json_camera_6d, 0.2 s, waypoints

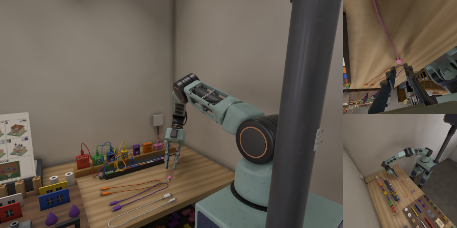R -3 251 968, -17 89 -42, 96 6 -26, 28. Camera 518, 0 -98 -22
{"arm": {"position": [-0.003, 0.251, 0.968], "rotation": [0.207, 0.453, 0.867, 0.964, 0.058, -0.261], "gripper": 0.028}}

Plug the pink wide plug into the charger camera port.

{"arm": {"position": [-0.006, 0.288, 0.967], "rotation": [0.216, 0.535, 0.817, 0.954, 0.064, -0.293], "gripper": 0.028}}
